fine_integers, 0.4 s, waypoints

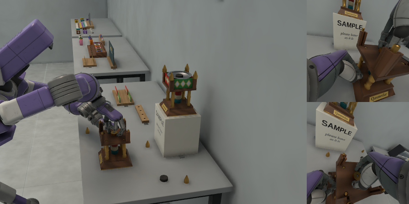R 538 -56 144, 0 0 -100, 82 -58 0, 33, tips 15 23 124, 24 70 126, 6 71 125, -10 41 62. L 538 -1 47, 1 -71 -70, -100 0 -1, 0, tips 19 -40 124, 17 -51 124, 7 -44 72, -10 -40 64. Base. Camera 392 -1307 833, 23 89 -40, 97 -24 2
53834,-5633,14409,27875,14474,29,3302,1473,2253,12424,2438,7038,12553,597,7072,12488,-995,4134,6183,53796,-63,4704,17543,-17624,7442,0,1853,-3966,12393,1700,-5134,12424,663,-4377,7246,-984,-4018,6393,0,0,0

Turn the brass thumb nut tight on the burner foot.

53857,-5645,14381,19559,24684,-32,3313,1484,2190,12428,2339,7037,12553,595,7088,12558,-997,4069,6533,53789,-50,3988,17651,-17621,7283,3,1485,-3963,12387,1685,-5331,12513,665,-4380,7171,-985,-4010,6392,-2,15,0
